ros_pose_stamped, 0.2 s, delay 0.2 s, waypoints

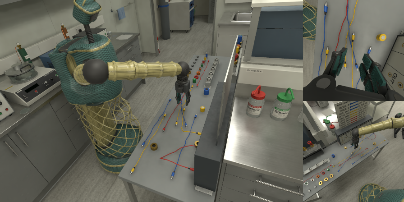R 751 -209 135, 1 3 -100, 98 -19 0, 47. Camera 915 -1163 875, -30 74 -60, 95 28 -12
pose: {position: {x: 0.7511, y: -0.2089, z: 0.1351}, orientation: {x: -0.770, y: -0.638, z: -0.014, w: 0.011}}
gripper: {position: 0.0466}

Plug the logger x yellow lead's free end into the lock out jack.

pose: {position: {x: 0.7495, y: -0.1760, z: 0.0911}, orientation: {x: -0.721, y: -0.692, z: -0.016, w: 0.015}}
